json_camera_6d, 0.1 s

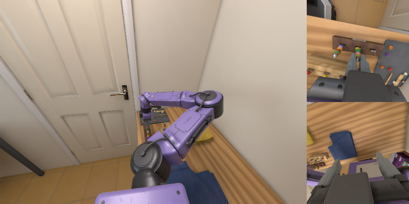R 299 123 66, 0 84 55, 10 54 -83, 94. L -45 157 720, 0 84 55, -16 -54 83, 12. Base. Head 84 33. Camera 636, 0 -84 -55
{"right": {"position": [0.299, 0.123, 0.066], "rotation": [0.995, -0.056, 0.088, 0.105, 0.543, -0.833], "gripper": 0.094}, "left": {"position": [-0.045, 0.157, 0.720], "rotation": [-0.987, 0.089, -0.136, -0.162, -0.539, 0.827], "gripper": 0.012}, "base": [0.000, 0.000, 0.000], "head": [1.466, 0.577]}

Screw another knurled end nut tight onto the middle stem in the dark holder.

{"right": {"position": [0.299, 0.122, 0.067], "rotation": [0.994, -0.056, 0.088, 0.105, 0.543, -0.833], "gripper": 0.094}, "left": {"position": [-0.045, 0.158, 0.720], "rotation": [-0.912, -0.223, 0.343, 0.409, -0.498, 0.765], "gripper": 0.007}, "base": [0.000, 0.000, 0.000], "head": [1.465, 0.577]}
